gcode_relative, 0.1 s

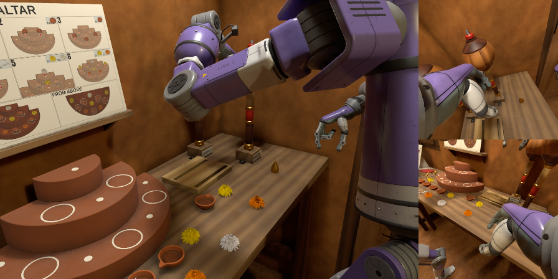R 286 -94 166, -30 29 -91, 69 72 0, 28, tips 15 17 124, 15 77 126, 6 43 75, -10 40 66. L 501 140 357, -15 -19 -97, -75 67 -2, 52, tips 15 -13 125, 24 -80 125, 6 -80 125, -10 -40 66. Base. Camera -428 598 562, 87 -34 -37, -37 -93 -2

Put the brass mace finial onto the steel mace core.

T1 G91 G1 X0.0 Y0.0 Z0.0 A0.0 B0.0 C0.0 S27.5
T2 G91 G1 X-6.2 Y-0.9 Z-17.3 A1.1 B-0.7 C-3.6 S52.6
